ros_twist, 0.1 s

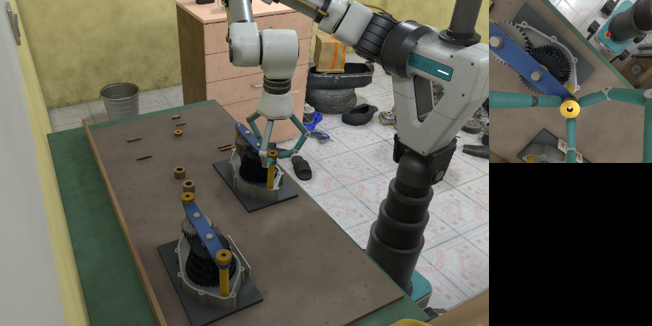R 423 -116 973, 0 0 -100, -15 99 0, 28, tips 0 -21 167, 16 10 167, -17 11 166. Base. Camera 912 560 1563, -42 -70 -57, -86 51 1

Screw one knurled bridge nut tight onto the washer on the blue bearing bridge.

twist: {linear: {x: -0.005, y: 0.007, z: 0.000}, angular: {x: 0.01, y: 0.01, z: 2.10}}
gripper: {position: 0.027}
thumb: {thumb_x: 0.000, thumb_y: 0.000, thumb_z: 0.000}
index: {index_x: 0.000, index_y: 0.000, index_z: 0.000}
middle: {middle_x: 0.000, middle_y: 0.000, middle_z: 0.000}
cmd_vel: {linear: {x: 0.000, y: 0.000}, angular: {z: 0.00}}
